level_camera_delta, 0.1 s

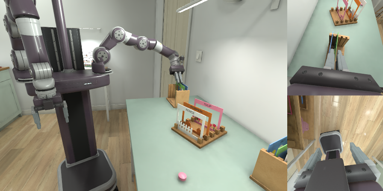R -391 333 566, 0 100 0, -86 0 -51, 94. L 247 264 988, 11 71 -69, -99 0 -16, 11. Base. Camera 1212, 0 35 94, 100 0 0

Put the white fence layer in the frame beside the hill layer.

R500500500500500500500 L499463499 B500500500
